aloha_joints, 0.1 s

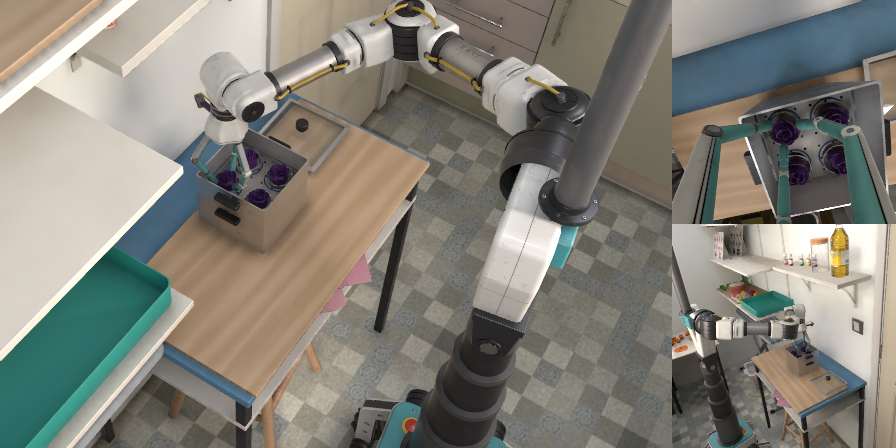R joints 77 36 -88 92 79 -84 -160, 625 -165 137, 0 0 -100, -81 -59 0, 38, tips 0 -25 199, 23 13 199, -21 12 199. Torso joints 438. Base. Camera 53 949 1640, 17 -58 -79, -92 -38 8
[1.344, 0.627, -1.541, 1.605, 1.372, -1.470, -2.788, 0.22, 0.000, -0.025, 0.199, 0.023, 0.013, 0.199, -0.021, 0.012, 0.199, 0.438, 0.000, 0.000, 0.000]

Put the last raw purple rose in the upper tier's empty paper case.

[1.342, 0.628, -1.543, 1.606, 1.369, -1.467, -2.788, 0.13, 0.000, -0.023, 0.199, 0.019, 0.011, 0.198, -0.017, 0.009, 0.198, 0.438, 0.000, 0.000, 0.000]
